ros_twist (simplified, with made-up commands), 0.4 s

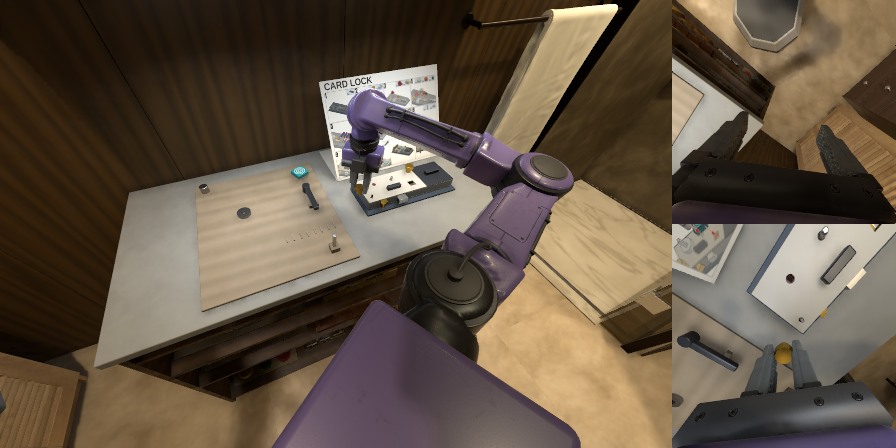R 361 -520 97, 0 0 -100, -95 -30 0, 24. L 408 190 228, 0 0 -100, 0 100 0, 94. Base. Head -53 49. Camera 97 -62 550, 39 -52 -76, -80 -60 0

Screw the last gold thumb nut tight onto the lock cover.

right_twist: {linear: {x: -0.025, y: -0.037, z: -0.015}, angular: {x: 0.01, y: 0.00, z: 0.20}}
right_gripper: {position: 0.000}
left_twist: {linear: {x: 0.000, y: 0.000, z: 0.000}, angular: {x: 0.00, y: 0.00, z: 0.00}}
left_gripper: {position: 0.094}
cmd_vel: {linear: {x: 0.000, y: 0.000}, angular: {z: 0.000}}
head: {pan: 0.00, tilt: 0.00}
